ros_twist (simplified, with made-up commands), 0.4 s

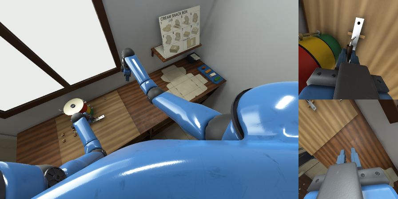R 669 15 317, 6 20 -98, 98 -20 1, 20. L 499 413 75, 30 9 -95, -91 -27 -31, 17. Base. Camera 94 -17 933, 48 -13 -87, -25 -97 0

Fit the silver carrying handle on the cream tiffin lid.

right_twist: {linear: {x: 0.000, y: 0.000, z: 0.000}, angular: {x: 0.00, y: 0.00, z: 0.00}}
right_gripper: {position: 0.020}
left_twist: {linear: {x: 0.001, y: -0.002, z: 0.083}, angular: {x: 0.00, y: 0.00, z: 0.00}}
left_gripper: {position: 0.000}
cmd_vel: {linear: {x: 0.000, y: 0.000}, angular: {z: 0.000}}
